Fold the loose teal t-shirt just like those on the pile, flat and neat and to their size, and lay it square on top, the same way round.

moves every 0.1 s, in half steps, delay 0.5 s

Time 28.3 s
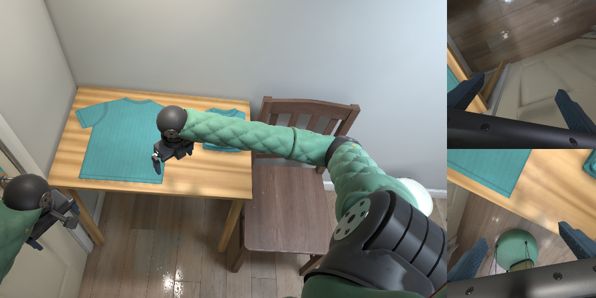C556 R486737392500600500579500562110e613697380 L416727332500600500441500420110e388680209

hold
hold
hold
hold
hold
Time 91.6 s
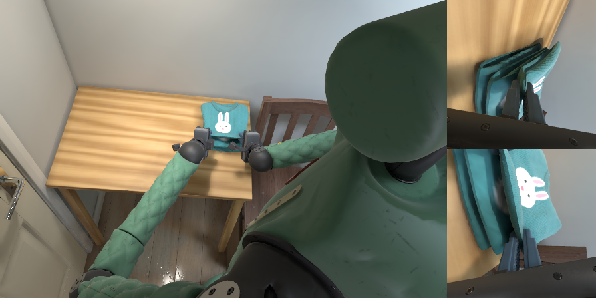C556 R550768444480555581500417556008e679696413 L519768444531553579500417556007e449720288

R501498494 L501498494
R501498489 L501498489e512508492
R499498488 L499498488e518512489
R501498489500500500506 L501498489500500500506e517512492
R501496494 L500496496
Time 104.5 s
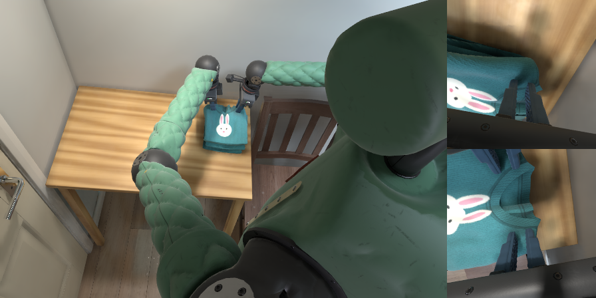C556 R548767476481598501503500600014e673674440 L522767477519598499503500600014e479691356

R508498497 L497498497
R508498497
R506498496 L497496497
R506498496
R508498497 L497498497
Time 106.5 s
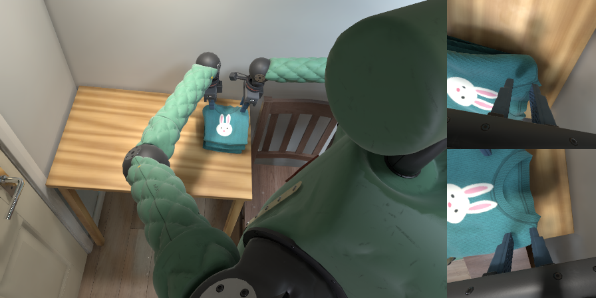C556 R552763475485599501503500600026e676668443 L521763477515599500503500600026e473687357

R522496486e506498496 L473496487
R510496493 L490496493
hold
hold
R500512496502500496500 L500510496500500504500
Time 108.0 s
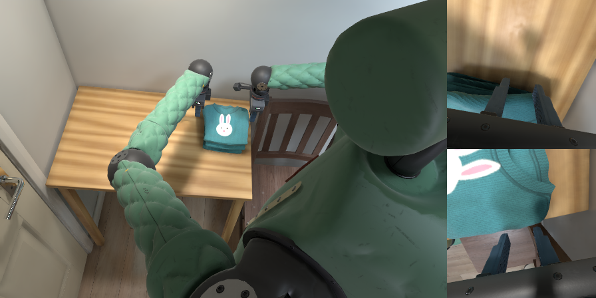C556 R562768469500600500503500600037e677667442 L506768471500600500503500600037e466687353

R490498498500500500497 L512496497
R492496498500500500509 L512496497
R492496498 L512496497
R490496498 L512496497
R490496498 L513496495500500500497
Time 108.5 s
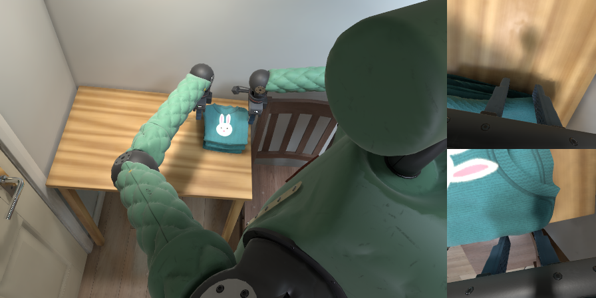C556 R561771469500600500503500600037e676671441 L508772471500600500503500600037e468688353

R492496498 L512496497
R492498498 L512496497
R495498497
hold
hold
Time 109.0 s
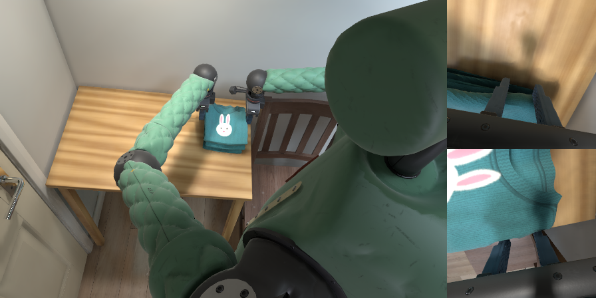C556 R558772469500600500503500600036e674673440 L511771471500600500503500600037e469688354

hold
L502498496500500500503
hold
L502496496
hold
L499496497501500498497
hold
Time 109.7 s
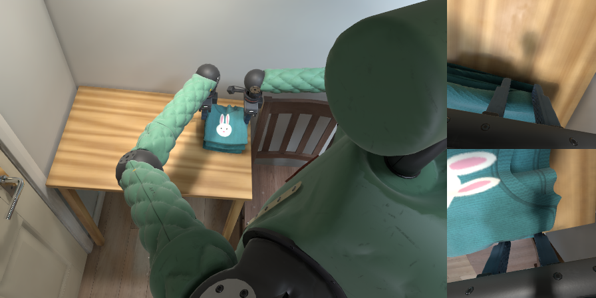C556 R557772469500600500503500600036e673675440 L513771471500600500503500600034e470688354

R503496497 L497496497
R508494497 L493496497
R512494497 L486496498
R515494496 L484496497
R515494496 L484494497
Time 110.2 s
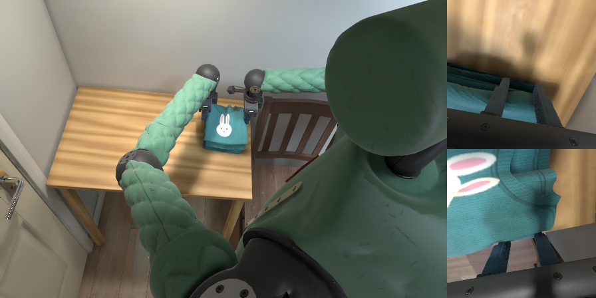C556 R557772469500600500503500600036e673674440 L513771471500600500503500600034e470689354

R514494498 L486494498500500500503
R512486499 L485484500
R512472499 L484470501
R507462499501500503500 L487460500501500498500
R504460500500500504500 L494458499500500496500
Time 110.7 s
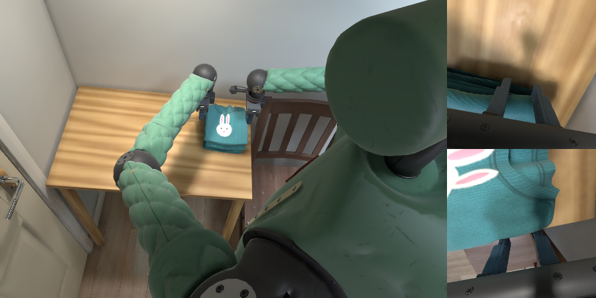C556 R559771469500600500503500600036e674672441 L510771471501600500503500600034e469688353

R503462499501500507500 L498462499500500491500
R500462500500500509500 L501462503501500489500
R501472498501500507500 L500470500
R501484498500500504500
hold
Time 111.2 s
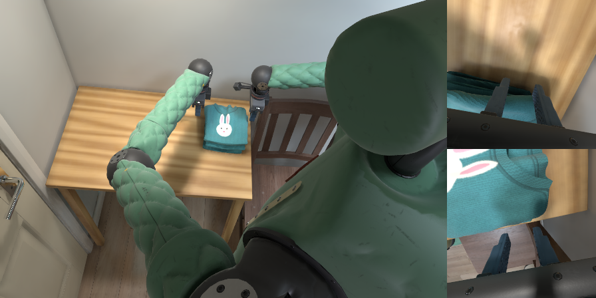C556 R562766469498600500503500600036e677666442 L506766472501600500503500600037e465686353

hold
R496496498
R478492501
R459488503
R446490504
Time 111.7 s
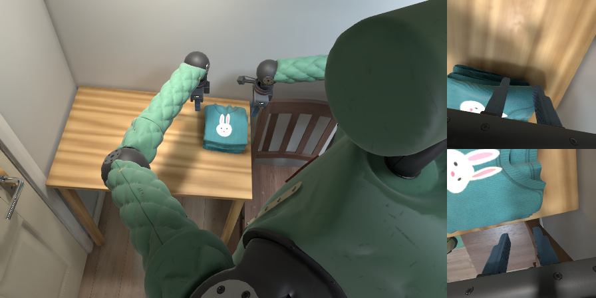C556 R562760470493600500503500600036e681658444 L506759472507600500503500600037e462685353

R442494506
R440500506
R445506505
R454510503
R466514502
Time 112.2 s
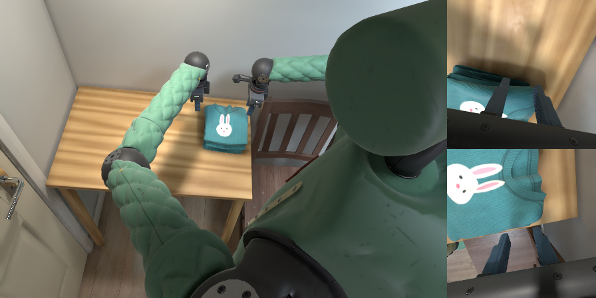C556 R556759470493600500503500600036e678662444 L506759472507600500503500600037e462685353

R478518501
R492520498
R497514497
R499510497
R501508498
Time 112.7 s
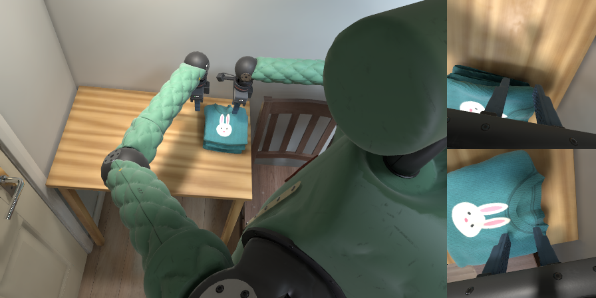C556 R542761472493600500503500600036e667677443 L506759472507600500503500600037e462685353

R501506498
R501506498
R499508497
R499508497
R501508498
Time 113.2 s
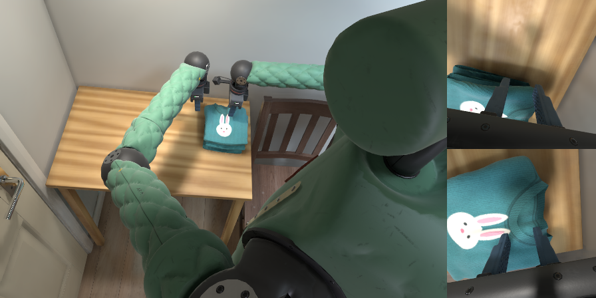C556 R540766472493600500503500600036e663682442 L506759472507600500503500600037e462685353

hold
hold
hold
hold
R506498496
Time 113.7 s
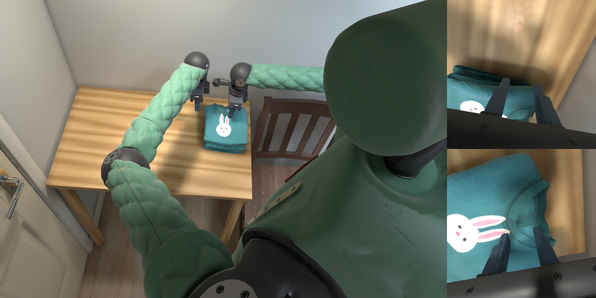C556 R540768473493600500503500600036e663683441 L506759472507600500503500600037e462685353

R513500495
R518500495e504504495
R520498496
R523494497
R529486498
R536476493
R542464491
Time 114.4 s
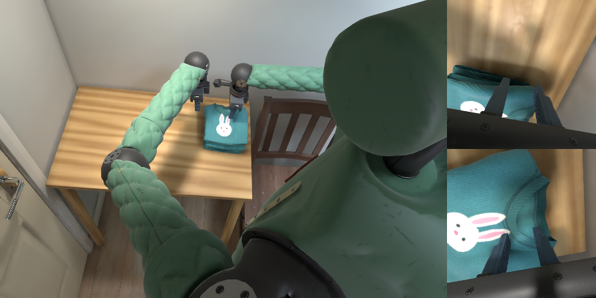C556 R541769473493600500503500600036e664682441 L506759472507600500503500600037e462685353

R540460490
R537464491
R535466492
R533468491
R520480494
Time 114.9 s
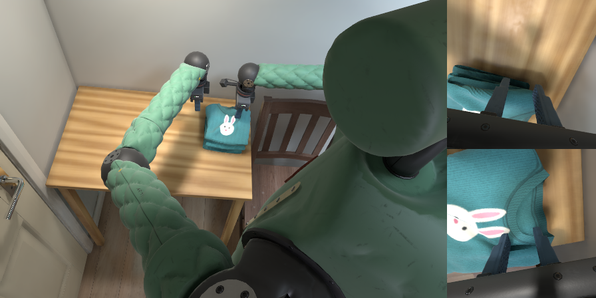C556 R548767472493600500503500600036e670677441 L506759472507600500503500600037e462685353

hold
R502496496
hold
R504498495500500500504
R515512491501500498500
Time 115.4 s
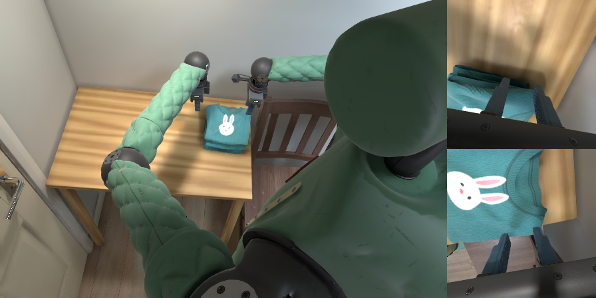C556 R557758470493600500503500600036e678662444 L506759472507600500503500600037e462685353

R526524486500500496510
R527532484500500496500
R521534488500500496504
R513534491500500496500
R505532494500500496500
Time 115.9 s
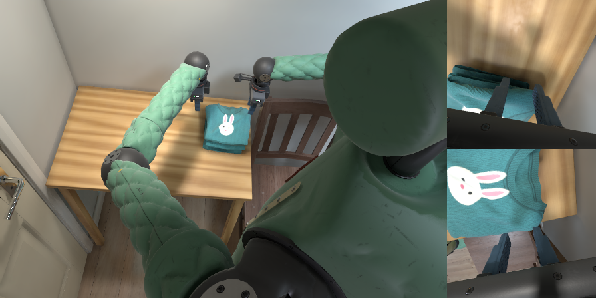C556 R559758470493600500503500600036e679660444 L506759472507600500503500600037e462685353

R501528494500500496500
R498520495500500496500
R494508499502500496500
R492502498
R490498498
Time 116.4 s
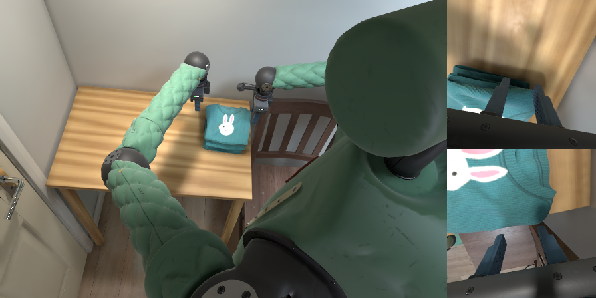C556 R564767468497600500503500600050e680662442 L506759472507600500503500600037e462685353

R488496497
R487496499
R487496499
R488496497
R488496497
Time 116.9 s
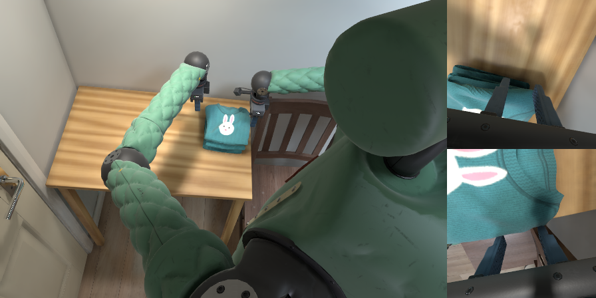C556 R563772467500600500503500600050e677668441 L506759472507600500503500600037e462685353

R487498499
R487498499
hold
hold
hold
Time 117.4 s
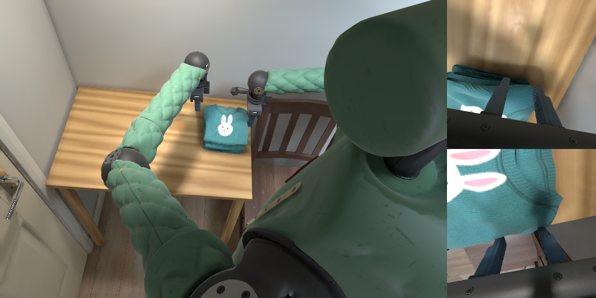C556 R560771467500600500503500600050e675671441 L506759472507600500503500600037e462685353

hold
L496514494
L493532490501500503500
L492538488500500504500
L496532489500502504500
L500528491500500504500
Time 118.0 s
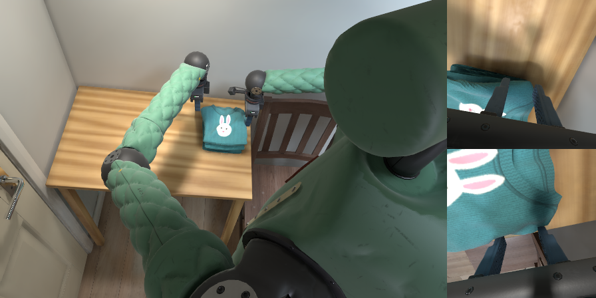C556 R558771468500600500503500600050e674673441 L506759472507600500503500600037e462685353

L503524493500500504500
L504516495502500505500
L503510497502500505500
L507502499
L510498498
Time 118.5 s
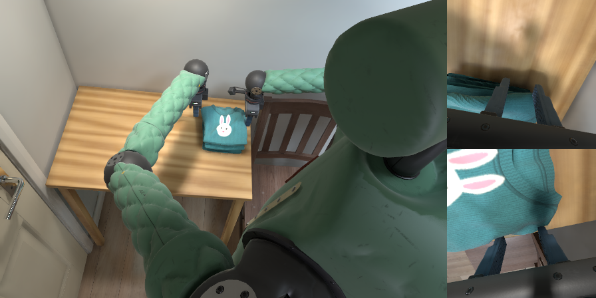C556 R558771468500600500503500600050e674673441 L505768471504600500503500600037e464687352

L511496496
L511496496
L511496496
L511496496
L511496496
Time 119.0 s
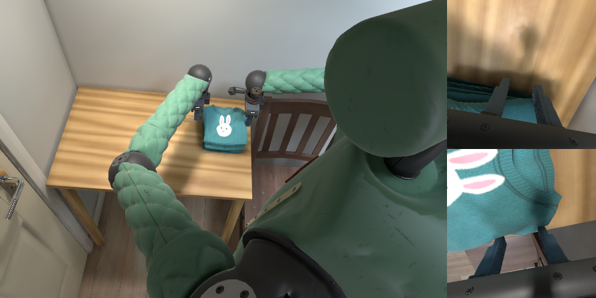C556 R558771468500600500503500600050e674673441 L506772470500600500503500600037e466688352

L512496497
L511496496500500500497
L511496496500500500496
L506496496500500500509
hold
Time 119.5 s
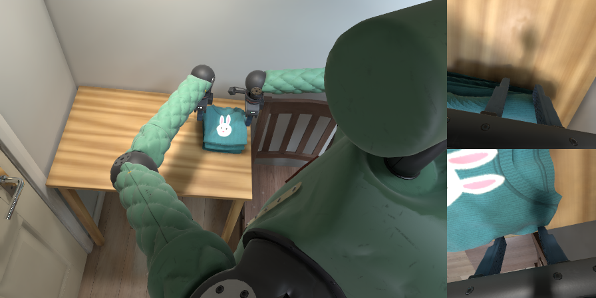C556 R558771468500600500503500600050e674673441 L509772470500600500503500600037e467689353

hold
R499498497
hold
hold
R503496497 L496496498
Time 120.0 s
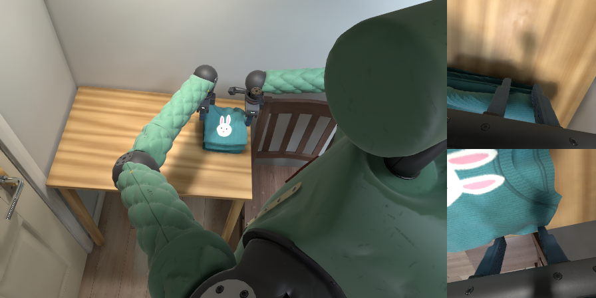C556 R558771468500600500503500600050e674673441 L511772470500600500503500600033e468689353

R511496496 L492496498
R512496497 L488496497
R512496497 L488494497
R512494497 L486494496
R512490497 L487492499500500500504
R510478498 L487478500
R510466498500500500503 L488462501500500500509
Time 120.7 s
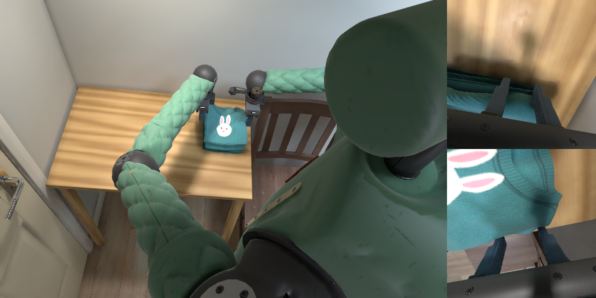C556 R558771467500600500503500600050e674673441 L511772470500600500503500600036e468689353

R507458499500500504500 L490456498500500496500
R501456498501500507505 L494456495499500493505
R501456498500500509500e512474503 L495456496500500491500
R502458496500500509500e512474503 L495458496500500491500e501496503
R501472498 L498472495
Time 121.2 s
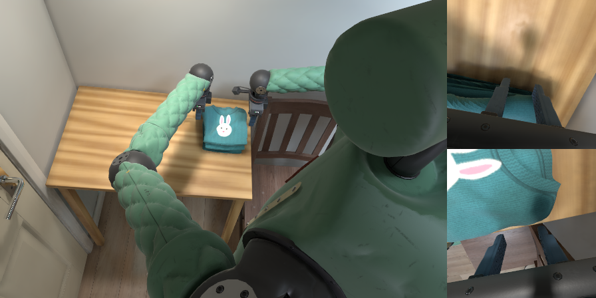C556 R561769467500600500503500600050e677668441 L507770470500600500503500600036e466688353

hold
hold
hold
R502496496
hold
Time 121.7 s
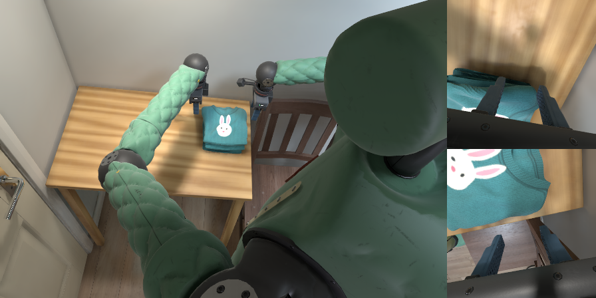C556 R562759467494600500503500600056e681658444 L505759470506600500503500600050e460686351

R499506497500500500490 L499506497502500501494
R497526501499500497500 L499526497501500503500
R497540503500500496482 L501540498500500504491
R497540503500500496500 L503540499500500504500
R497534501500500496500 L502534496500500504500
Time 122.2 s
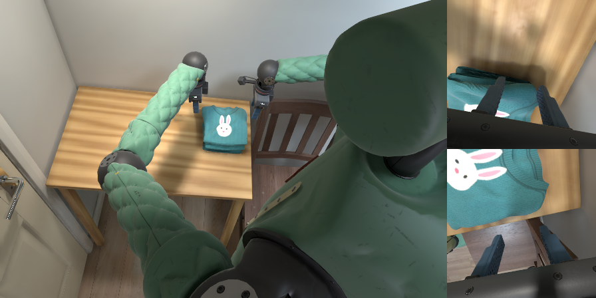C556 R562758468493600500503500600056e681657444 L505758470507600499503500600050e460686351

R497526501502500496500 L502526496500500504500
R496520498503500495500 L503518495502500505500
R496512498501500494500 L506512496502500505500
R495506497500500496497 L508506497501500503497
R497504497501500498497 L510500498499500502497
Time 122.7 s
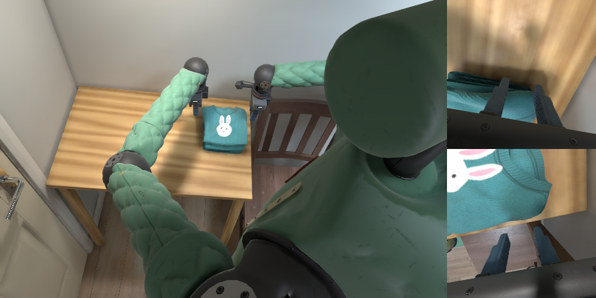C556 R562766468496600499503501600038e679665442 L505766471504600500503500600038e463687352

R496500498500500500497 L511498496500500500497
L512496497
R496496498 L512496497
L512496497
R497496497 L512496497
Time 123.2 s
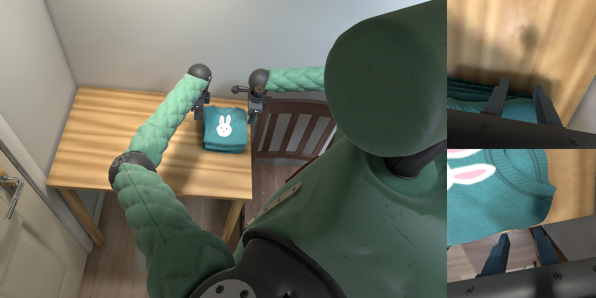C556 R560771469500600500503500600038e675671441 L506771470500600500503500600038e466688352

R497496497 L512496497
R495496497 L513496495
L513496495
R496498498 L513496495
R497498497 L513496495
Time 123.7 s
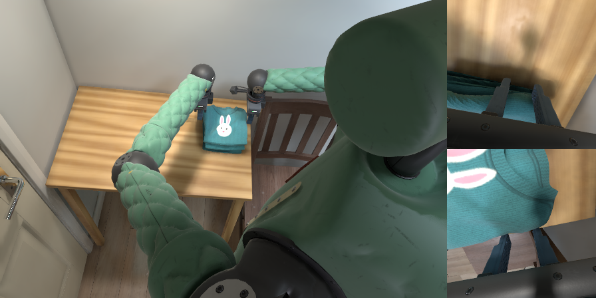C556 R559772469500600499503501600035e675672441 L509771470500600500503500600035e468689353

R497496497 L511498496
hold
hold
hold
hold
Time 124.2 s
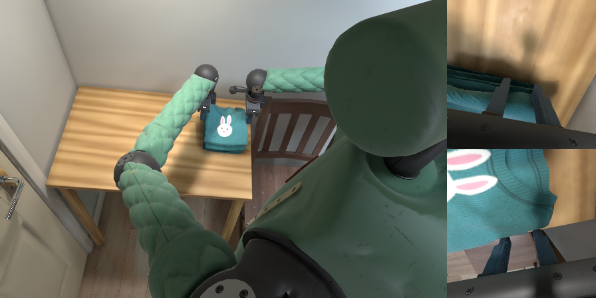C556 R558772469500600500503500600035e674673441 L512771470500600500503500600035e469689353

hold
R503496497 L496496498
R505496498 L490496498
R508496497 L488496497
R508496497 L486496496
R508494497 L486494498
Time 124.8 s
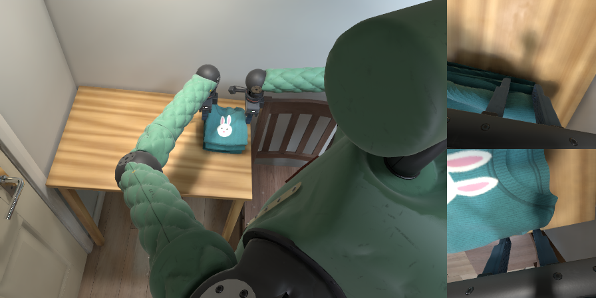C556 R558771469500600500503500600035e674673441 L513771470500600500503500600035e470689353

R508494497 L486494498
R508494497 L487496499
R508494497502500501505 L486494498500500500505
R508480497 L484480497
R509464495500500500513 L484464497500500500513
